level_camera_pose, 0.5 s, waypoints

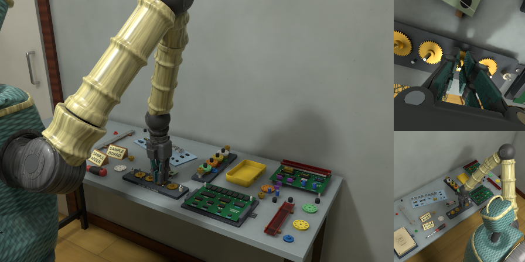R -136 673 1203, 0 100 0, 83 0 -56, 11. Base. Camera 715, 0 38 93, 100 0 0
R466668551500600500583500444011 B500500500

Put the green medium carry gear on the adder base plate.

R458656557500600501583500444044
